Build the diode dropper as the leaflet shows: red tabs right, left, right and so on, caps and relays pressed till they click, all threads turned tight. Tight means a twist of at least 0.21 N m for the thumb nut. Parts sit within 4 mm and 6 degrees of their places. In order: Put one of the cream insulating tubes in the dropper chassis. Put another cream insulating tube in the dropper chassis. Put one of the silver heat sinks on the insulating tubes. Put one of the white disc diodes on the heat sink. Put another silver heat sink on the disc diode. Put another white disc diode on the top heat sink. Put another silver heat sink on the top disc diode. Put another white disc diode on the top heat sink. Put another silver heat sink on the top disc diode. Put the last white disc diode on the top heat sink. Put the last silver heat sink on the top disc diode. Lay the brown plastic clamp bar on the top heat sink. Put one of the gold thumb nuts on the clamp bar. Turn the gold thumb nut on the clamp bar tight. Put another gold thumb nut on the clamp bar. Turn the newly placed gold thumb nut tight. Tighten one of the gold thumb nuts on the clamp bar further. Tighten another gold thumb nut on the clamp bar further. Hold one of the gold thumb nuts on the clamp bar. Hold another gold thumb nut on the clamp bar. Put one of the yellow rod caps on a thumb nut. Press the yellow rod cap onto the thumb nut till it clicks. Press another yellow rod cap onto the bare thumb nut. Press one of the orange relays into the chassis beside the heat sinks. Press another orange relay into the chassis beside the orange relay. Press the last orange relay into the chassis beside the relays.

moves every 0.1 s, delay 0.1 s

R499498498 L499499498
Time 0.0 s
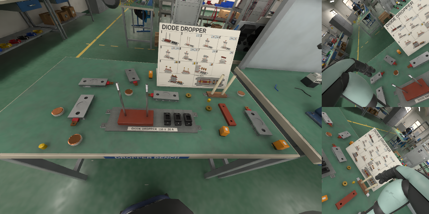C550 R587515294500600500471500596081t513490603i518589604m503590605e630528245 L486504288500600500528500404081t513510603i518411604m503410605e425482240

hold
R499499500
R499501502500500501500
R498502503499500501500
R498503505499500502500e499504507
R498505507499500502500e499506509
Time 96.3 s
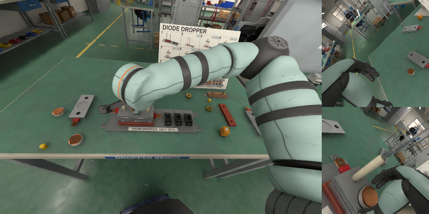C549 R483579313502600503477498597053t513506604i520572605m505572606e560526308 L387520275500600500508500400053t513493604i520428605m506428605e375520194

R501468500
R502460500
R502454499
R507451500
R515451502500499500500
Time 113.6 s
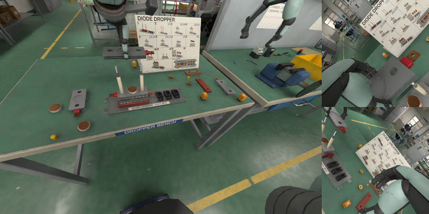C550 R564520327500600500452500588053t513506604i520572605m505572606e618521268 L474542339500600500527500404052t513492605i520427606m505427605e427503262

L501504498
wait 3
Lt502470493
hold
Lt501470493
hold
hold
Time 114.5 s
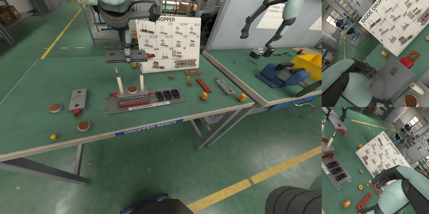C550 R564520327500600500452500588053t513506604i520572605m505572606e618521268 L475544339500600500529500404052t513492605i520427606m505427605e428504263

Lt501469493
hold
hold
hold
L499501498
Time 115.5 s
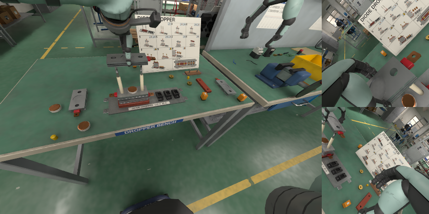C550 R564520327500600500452500588053t513506604i520572605m505572606e618521268 L475547338501600501529501404052t511492604i520427606m505427605e427504263

L499506498
L499506498
L499511498
L499515498
L500516498
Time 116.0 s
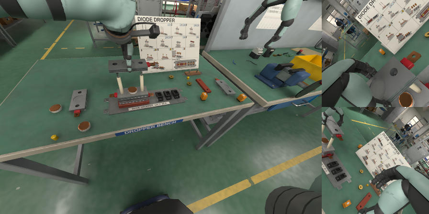C549 R564521328500600500452500588053t513506604i520572605m505572606e618521268 L475553339501600501529501404052t511492604i520427606m505427605e426506264

L499515499
L499512498
L499510498
L500513498
L500518498
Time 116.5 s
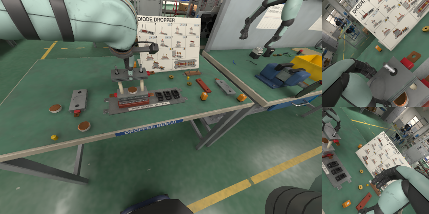C549 R564521328500600500452500588053t513506604i520572605m505572606e618521268 L475562338501600501529501404052t511492604i520427606m505427605e425509265

L499521499
L499522499
L500518498
L500513498
L499509498
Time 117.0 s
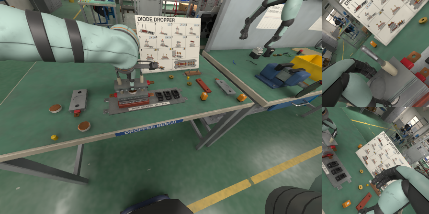C549 R564521328500600500452501588053t513506604i520572605m505572606e618521267 L475574338501600501529500404052t511492604i520427606m505427605e425514268

L499506498
L499503498
hold
hold
L499499499t503477496i499512499m500512498
Lt501492500i500504500m500504500
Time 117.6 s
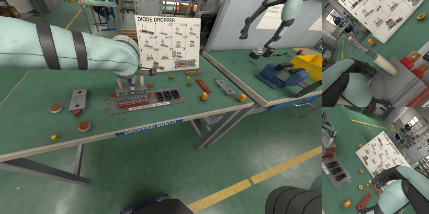C549 R564521328500600500452500588053t513506604i520572605m505572606e618521268 L475578339501600501529500404052t511492604i520427606m506427605e424516269

Lt500501500i500499500m500499500
Li500498500
Lt500501500i500498500m500498500
Lt500501500i500498500m500498500
Lt500506500i500495500m500494500
Lt501511499i500490500m500491500
Lt501509500i500493500m500494500
Lt501504500i500498500m500498500
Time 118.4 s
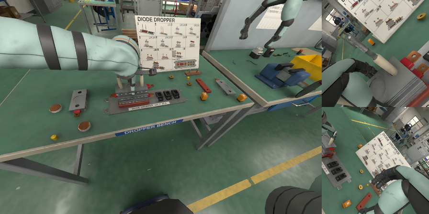C549 R564521328500600500452500588053t513506604i520572605m505572606e618521268 L475578339501600501529500404071t512501604i521417606m506418606e424516269

Li499502500
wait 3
L500497498
L500491498
L499484499
L499474499
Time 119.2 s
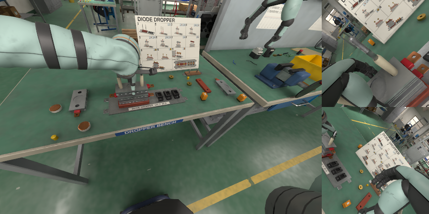C549 R564521328500600500452500588053t513506604i520572605m505572606e618521268 L475577338501600501529501404073t513503604i520418606m506418606e425516269

L500465498
L499457497500499500500
L495452495e502480489
L486455487500498500500
L477463478500496500500
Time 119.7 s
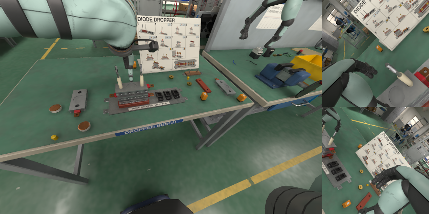C549 R564521328500600500452500588053t513506604i520572605m505572606e618521268 L474557338501600501530500405073t513503604i520418606m506418606e425507264

L469476470500494500500
L463490465499494500500
L461501464499494500500
L462510465499493501500
L466520468499493501500
